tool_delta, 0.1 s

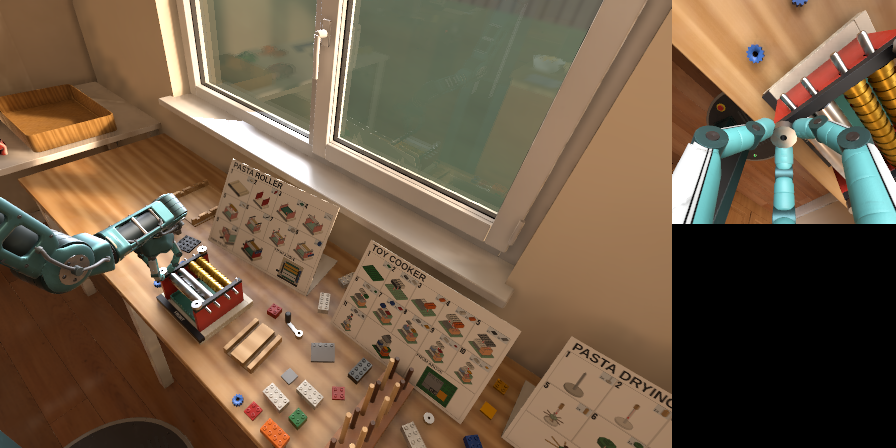R -398 787 677, 0 100 -3, 94 -1 -33, 19, tips 0 -19 152, 16 9 151, -14 8 152. Base. Camera 918, 6 64 76, 99 -10 0

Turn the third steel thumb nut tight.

R501499499500502557485t500514493i489490493m513489492 B500500500
